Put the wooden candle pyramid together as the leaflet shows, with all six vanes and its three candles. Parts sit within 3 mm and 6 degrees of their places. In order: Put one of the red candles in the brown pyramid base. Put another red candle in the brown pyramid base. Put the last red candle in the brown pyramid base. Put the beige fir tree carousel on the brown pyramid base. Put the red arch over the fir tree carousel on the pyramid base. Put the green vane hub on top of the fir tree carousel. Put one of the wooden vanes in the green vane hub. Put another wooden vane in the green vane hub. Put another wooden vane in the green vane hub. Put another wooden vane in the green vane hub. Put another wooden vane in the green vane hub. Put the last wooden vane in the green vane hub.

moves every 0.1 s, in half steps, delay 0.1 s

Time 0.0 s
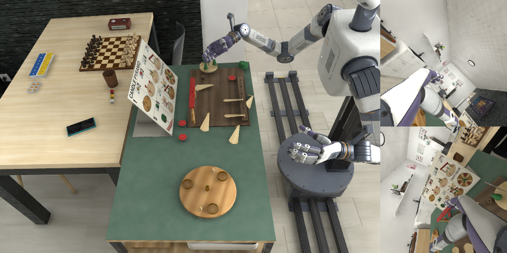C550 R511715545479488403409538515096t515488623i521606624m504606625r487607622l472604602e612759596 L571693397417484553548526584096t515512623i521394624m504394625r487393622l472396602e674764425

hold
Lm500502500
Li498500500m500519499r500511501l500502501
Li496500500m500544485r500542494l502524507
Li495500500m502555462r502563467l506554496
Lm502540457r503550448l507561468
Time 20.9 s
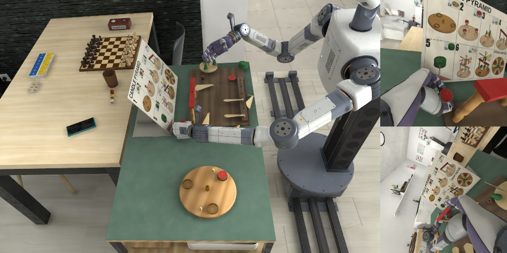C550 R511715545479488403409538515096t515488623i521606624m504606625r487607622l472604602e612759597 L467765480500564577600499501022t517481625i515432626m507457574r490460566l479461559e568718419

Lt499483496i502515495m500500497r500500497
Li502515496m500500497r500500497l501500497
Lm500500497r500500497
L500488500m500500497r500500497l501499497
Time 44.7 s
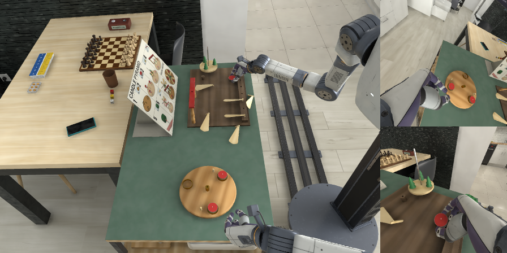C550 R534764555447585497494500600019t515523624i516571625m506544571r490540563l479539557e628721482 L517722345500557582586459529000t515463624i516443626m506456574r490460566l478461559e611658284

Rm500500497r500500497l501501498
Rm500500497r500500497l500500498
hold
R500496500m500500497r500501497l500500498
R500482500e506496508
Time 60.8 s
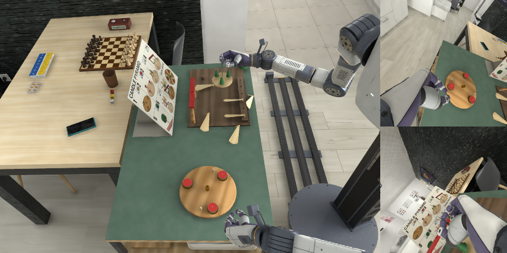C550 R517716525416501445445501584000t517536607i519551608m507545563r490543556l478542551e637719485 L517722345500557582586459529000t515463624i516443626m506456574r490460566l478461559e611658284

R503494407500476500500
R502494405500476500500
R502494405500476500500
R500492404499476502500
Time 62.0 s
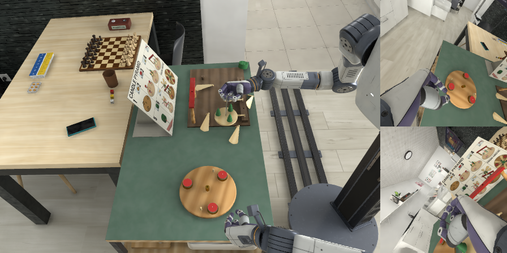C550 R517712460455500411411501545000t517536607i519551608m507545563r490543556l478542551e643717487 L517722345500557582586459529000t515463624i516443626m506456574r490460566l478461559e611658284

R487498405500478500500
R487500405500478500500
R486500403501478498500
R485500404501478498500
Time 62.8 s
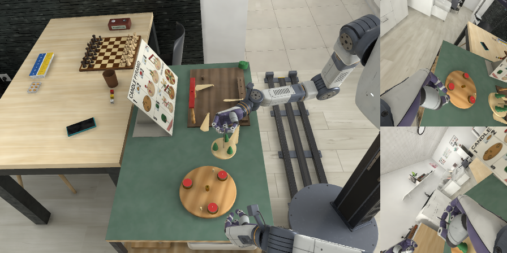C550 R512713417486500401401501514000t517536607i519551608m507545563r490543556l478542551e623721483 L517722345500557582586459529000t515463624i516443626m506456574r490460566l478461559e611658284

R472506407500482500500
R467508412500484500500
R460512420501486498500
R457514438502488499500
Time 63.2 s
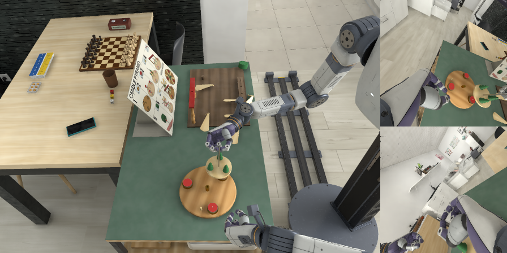C550 R506714397499499400400501501000t517536607i519551608m507545563r490543556l478542551e609722474 L517722345500557582586459529000t515463624i516443626m506456574r490460566l478461559e611658284

R458516457502492501500
R463516477500494500500
R467518493500496500500
R475524499
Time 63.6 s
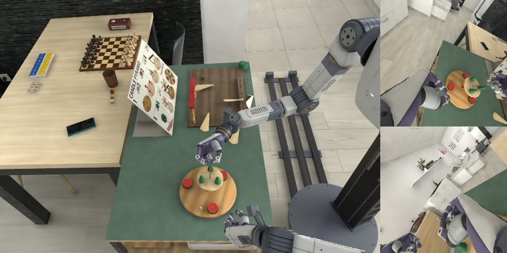C550 R497718389506500400400501494000t517536607i519551608m507545563r490543556l478542551e597721465 L517722345500557582586459529000t515463624i516443626m506456574r490460566l478461559e611658284

R488528499e485494496
R496520499e492496506
Re496498505
hold
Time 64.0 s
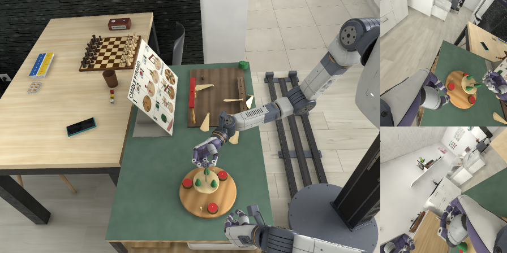C550 R495723389506500400400501494000t517536607i519551608m507545563r490543556l478542551e594720464 L517722345500557582586459529000t515463624i516443626m506456574r490460566l478461559e611658284

hold
R500502500
hold
R502504499500498500500
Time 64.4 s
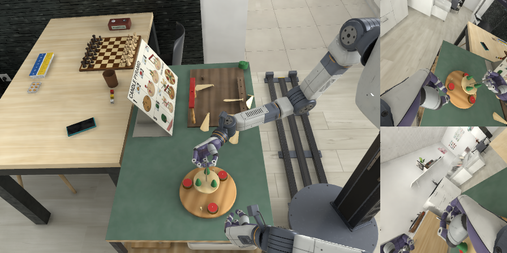C550 R495723389506500400400501494000t517536607i519551608m507545563r490543556l478542551e594720464 L517722345500557582586459529000t515463624i516443626m506456574r490460566l478461559e611658284

R502504499
R502504499
R502504499
R502504501
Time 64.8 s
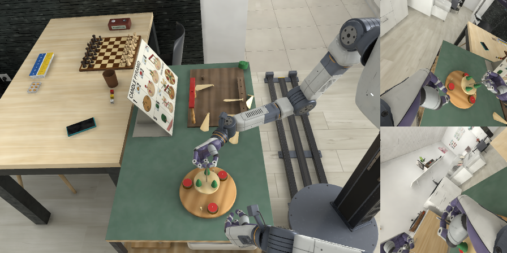C550 R495724389507500400400501493000t517536607i519551608m507545563r490543556l478542551e594720463 L517722345500557582586459529000t515463624i516443626m506456574r490460566l478461559e611658284

R500504500
hold
hold
hold
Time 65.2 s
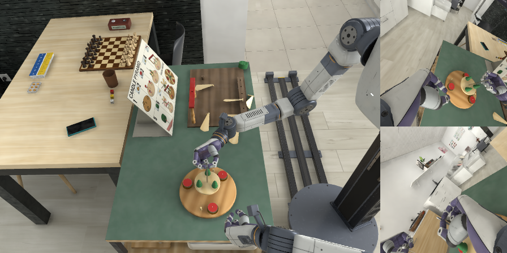C550 R495725389507500400400501493000t517536607i519551608m507545563r490543556l478542551e594720463 L517722345500557582586459529000t515463624i516443626m506456574r490460566l478461559e611658284

R500500500
R500502500
R500504500
R500506500
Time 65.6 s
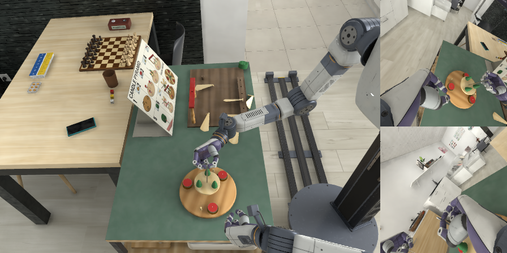C550 R495725389507500400400501493000t517536607i519551608m507545563r490543556l478542551e594720463 L517722345500557582586459529000t515463624i516443626m506456574r490460566l478461559e611658284

R500508500e496500507
R500510500e494498513
R498510501e494498507
R498510501
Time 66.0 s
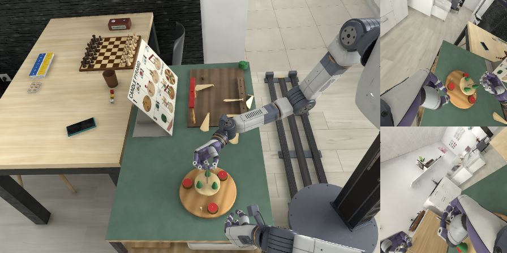C550 R495727389507500400400501493000t517536607i519551608m507545563r490543556l478542551e593720464 L517722345500557582586459529000t515463624i516443626m506456574r490460566l478461559e611658284

R498510501
R498512501
R498512501
R498510501
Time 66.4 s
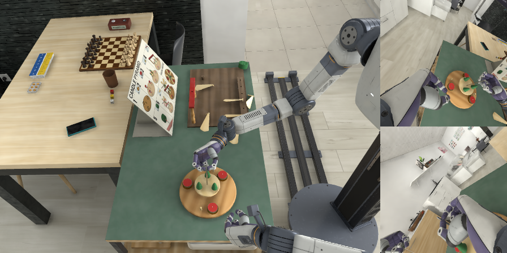C550 R494729389507500400400501493000t517536607i519551608m507545563r490543556l478542551e593720463 L517722345500557582586459529000t515463624i516443626m506456574r490460566l478461559e611658284

R498508501
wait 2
R500500500
hold
Rt501504498i501497498
Rt499500500i500499500
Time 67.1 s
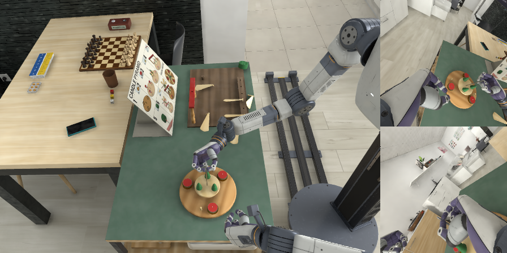C550 R494731389507500400400501493000t518536607i519551608m507545563r490543556l478542551e592720462 L517722345500557582586459529000t515463624i516443626m506456574r490460566l478461559e611658284

R500498500t500498500i500502500
Rt500495500i499505500
R501496513t500491500i498513500m500499503r500499502l500499501
R499494533t500496500m500499507r500498504l500500503
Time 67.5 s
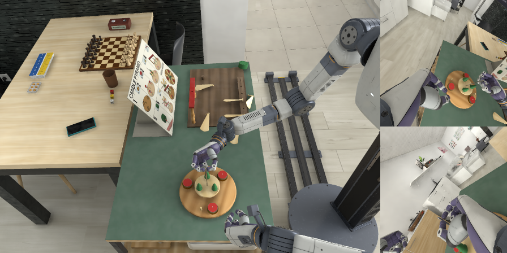C550 R494730389507500400400501493002t517533607i519554608m507545563r490543556l478542551e592720462 L517722345500557582586459529000t515463624i516443626m506456574r490460566l478461559e611658284

R496488557504500499500m500498507r500499504l500499504
R492482579515500500500m500500506l501497504
R490480595524502503500m500500505r500500502l501498505
R492480604532502503500i500500499r500500502
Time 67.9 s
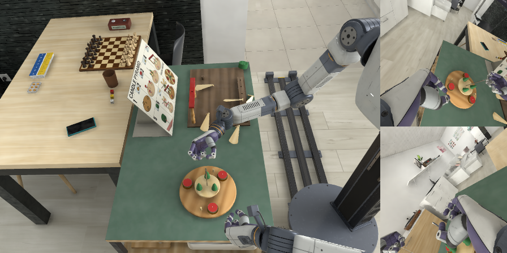C550 R493727403506507400400502494009t517530607i517564608m507543571r490542561l478539556e593719472 L517722345500557582586459529000t515463624i516443626m506456574r490460566l478461559e611658284

R490480609539502503500r500500502e490448616
R488480611545502502500r500500502l500500502e486436617
R487482613549502501500r500500502e486428608
R489484607549502501500
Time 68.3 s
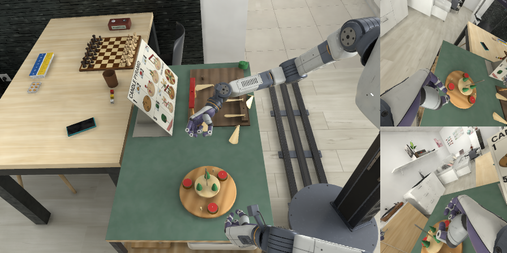C550 R490724427504538407400501496009t517530607i518564608m507543573r490541564l478539559e591708496 L517722345499557582586459529000t515463624i516443626m506456574r490460566l478461559e611658284

R486484608551502502500m499500501r500499501
R488486603552502500500r500499501
R487486604554502501500
R488490603554502501500r500499501
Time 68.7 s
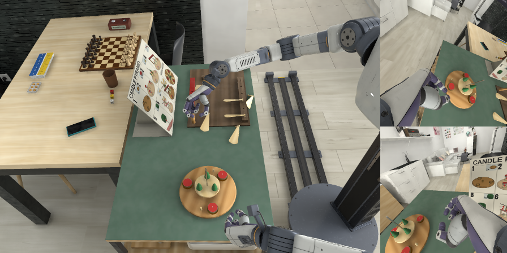C550 R487722452502570429400501499009t517530607i518564608m506543574r490541565l478539560e589692514 L517722345500557582586459529000t515463624i516443626m506456574r490460566l478461559e611658284

R487492604554502501500
R487494604552502500500
R487498606552502500500
R487502606549502501500
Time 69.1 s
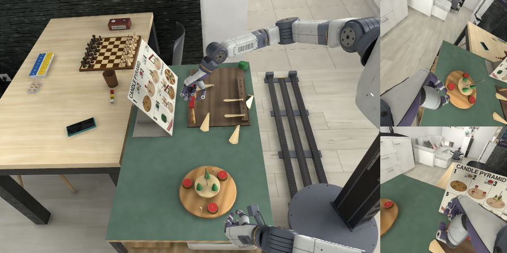C550 R485722476501592461400501501009t517530607i518564608m506543574r490540566l478539560e586677523 L517722345500557582586459529000t515463624i516443626m506456574r490460566l478461559e611658284

R488506603544502500500
R489512597537502500500
R490520580531500500500
R492528558523500500500
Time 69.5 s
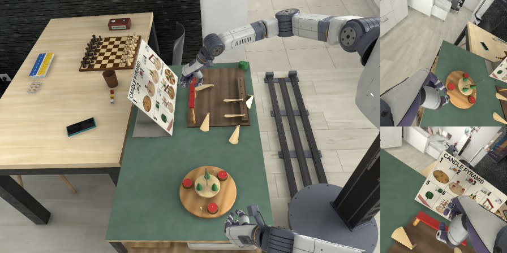C550 R482724499500600492400500502009t517530607i518564608m506543574r490540566l478539560e585669526 L517722345500557582586459529000t515463624i516443626m506456574r490460566l478461559e611658284

R495524532513500499500
R499512510506500500500
hold
R501500498
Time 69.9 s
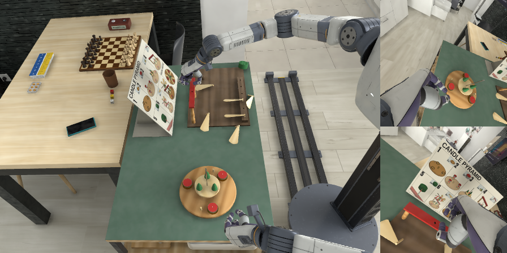C550 R481728505500600500400500502009t517530607i518564608m506543574r490540566l478539560e585670525 L517722345500557582586459529000t515463624i516443626m506456574r490460566l478461559e611658284

hold
Rt500500501i500501502m500500501
Rt501494508i499509511m500501511
R500500500t501481516i501524517m499512532
Rt500469516i504534513m498542546
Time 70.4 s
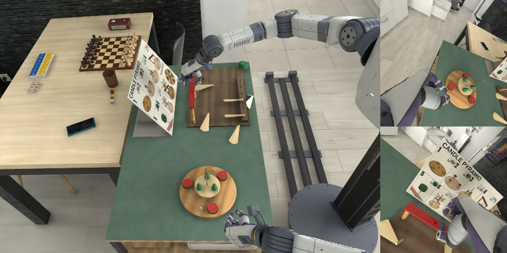C550 R481728505500600500400500502011t518529609i517567612m506543577r490540566l478539560e585670525 L517722345500557582586459529000t515463624i516443626m506456574r490460566l478461559e611658284

Rt498468508i505530504m501554537
Rt498477501i505516500m502548517
Rt498488498m502526502
Ri502501500m501511499
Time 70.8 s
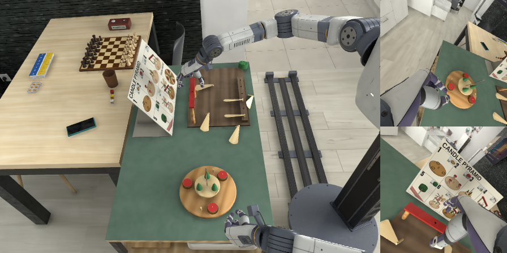C550 R481728505500600500400500502092t517493624i522605624m506595626r490540566l478539560e585670525 L517722345500557582586459529000t515463624i516443626m506456574r490460566l478461559e611658284

hold
Rm500502500
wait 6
Rt500515501i500491501m500490500
Rt500517501i500488501m500488500
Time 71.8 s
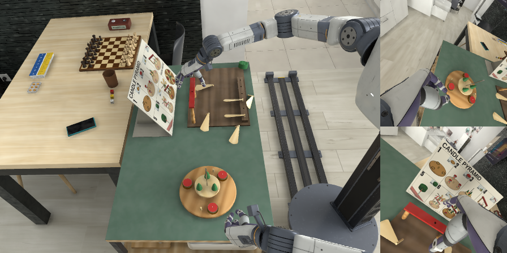C550 R481728505500600500400500502096t515488623i524606624m507607625r490540566l478539560e585670525 L517722345500557582586459529000t515463624i516443626m506456574r490460566l478461559e611658284

R502516499t499515501i500487500m500488500
R502532499500502500500t499514500i500489500m500488500
R502538499t500513500i500488500m500488500
R501534498t500506500i500488500m500488500
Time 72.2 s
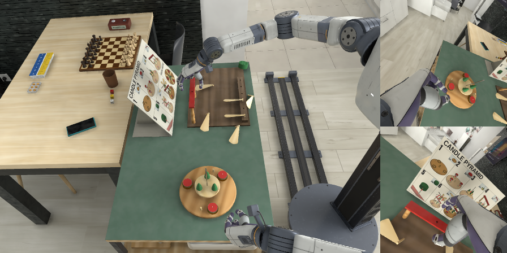C550 R481731505500600500400500503069t515507624i524590625m506592625r490540566l478539560e585672525 L517722345500557582586459529000t515463624i516443626m506456574r490460566l478461559e611658284

R502528501t500504500i500490500m500489500
R500522500t500502500i500495500m500495500
R501512498t500503500i500498500m500496500
Ri500498500l501500499
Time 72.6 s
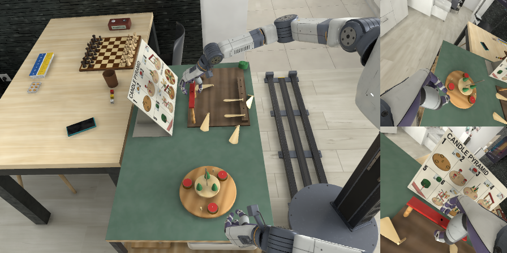C550 R481738505500600500400500503047t515515624i524577625m506578625r490540566l478539560e585675523 L517722345500557582586459529000t515463624i516443626m506456574r490460566l478461559e611658284

Rt500507499i500495499m500495499r500501498l501500498
Rt500503500i500498500m500498500r500501500l501500500
Rt500504500i500495500m500495500r500500501
Rt500503501r500500501l500500501
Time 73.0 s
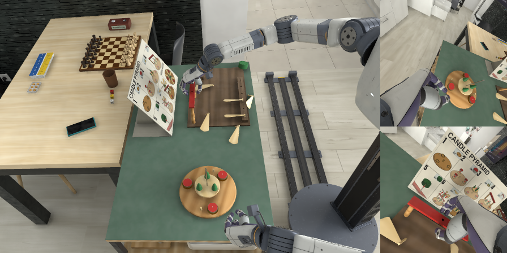C550 R482738505500600500400500503038t515520624i524573625m506574625r490540565l479539559e585675523 L517722345500557582586459529000t515463624i516443626m506456574r490460566l478461559e611658284

Ri500495500m500495500
Rt500504500i500495500m500495500
Rt500505500i500496500m500495500
Rt500505500i500495500m500495500
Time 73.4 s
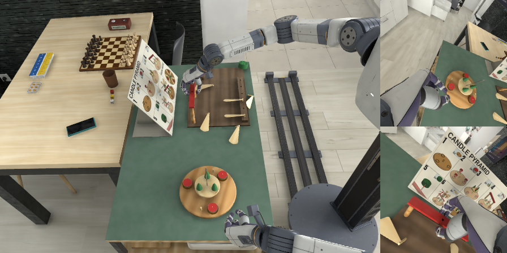C550 R482738505500600500400500503030t515524625i524568625m506569625r490540566l479539560e585675523 L517722345500557582586459529000t515463624i516443626m506456574r490460566l478461559e611658284

Rt500505500i500495500m500495500
Rt500505500i500495500m500495500
Rt500502500i500499500m500499500
Rt500509498i499497499m500498499r500500499l500500499
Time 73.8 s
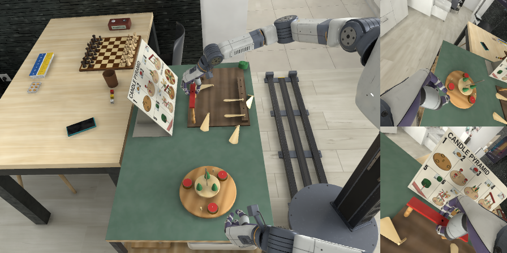C550 R481738505500600500400500503021t515527625i524563626m506563626r490540566l479539560e585675523 L517722345500557582586459529000t515463624i516443626m506456574r490460566l478461559e611658284

R500502500t501516495i499494498m500495497r500500497l500500497
Rt502519494i499492497m499492496l501500497
Rt502517494r500500497
R500498500t501517495i499490497m499490497r500500497l501501497
R500480500
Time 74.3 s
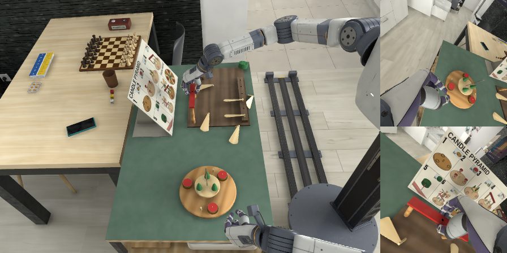C550 R481738505500600500400500503019t515530624i524564625m506564625r490540563l479539557e585675523 L517722345500557582586459529000t515463624i516443626m506456574r490460566l478461559e611658284

R501458498m500491497r500500497l500500498
R501436488500502500500t502518495r500501497l500500498
R503422474
R505414452500504500500
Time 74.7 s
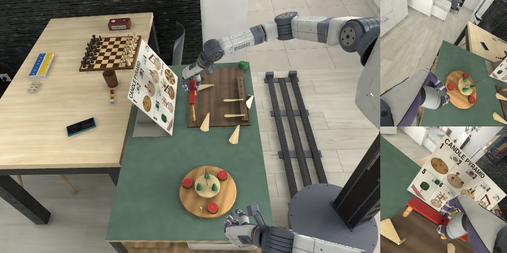C550 R482730504500600500400500503019t515529624i524563625m506563625r490540559l479540554e585671525 L517722345500557582586459529000t515463624i516443626m506456574r490460566l478461559e611658284

R507416429500506500500r500501498l500501498
R508424411498506499500
R511434401499508498500
R513446396501508498500r499501499l500501499
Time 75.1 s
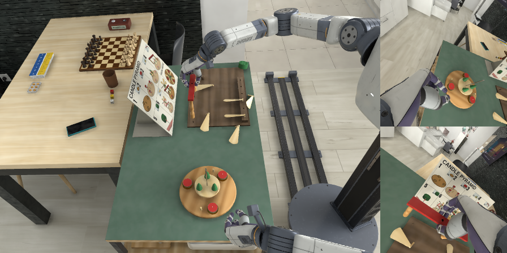C550 R483712490500600500400500507019t515529625i524563625m506563625r490542557l478541552e582668525 L517722345500557582586459529000t515463624i516443626m506456574r490460566l478461559e611658284

R512452389500508500500
R511458387500508500500
R511464387501508498500
R512470385501508498500
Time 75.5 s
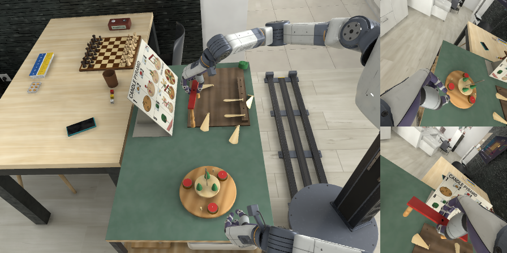C550 R486701466500600500401500514019t515529625i524563625m506563625r490542556l478542551e572675514 L517722345500557582586459529000t515463624i516443626m506456574r490460566l478461559e611658284

R512476383500508500500e444520420
R513482381500508500500
R514486383500508500500
R515492382500508500500
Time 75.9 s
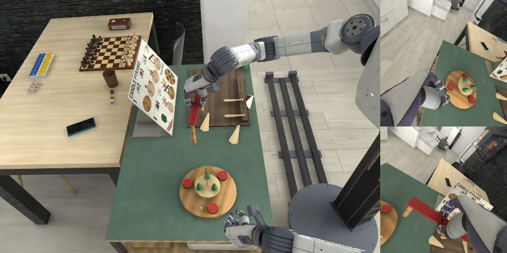C550 R489696440500600500402500520019t515529625i524563625m506563625r490542556l478542551e560680496 L517722345500557582586459529000t515463624i516443626m506456574r490460566l478461559e611658284

R513500381500508500500
R513510381501506498500
R513518385501506498500e477506404
R513532394500506500500e487508413
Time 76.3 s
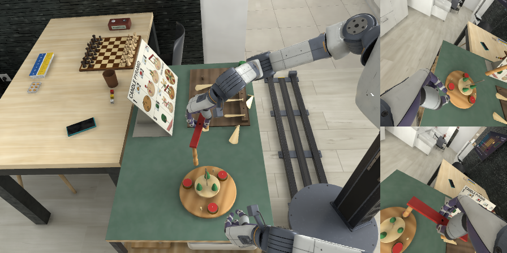C550 R492696414501600500403500526019t515529625i524563625m506563625r490542556l478542551e552684474 L517722345500557582586459529000t515463624i516443626m506456574r490460566l478461559e611658284

R512546406499506502500e498514425
R509560430498506499500
R505568454498504499500
R503568476
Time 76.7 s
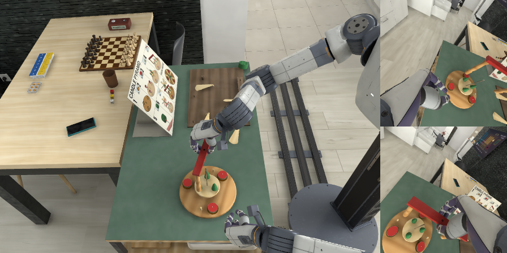C550 R494705394501600500405501531019t515529625i524563625m506563625r490542556l478542551e551686457 L517722345500557582586459529000t515463624i516443626m506456574r490460566l478461559e611658284

R501560490
R501550498
R502538501
R500520500
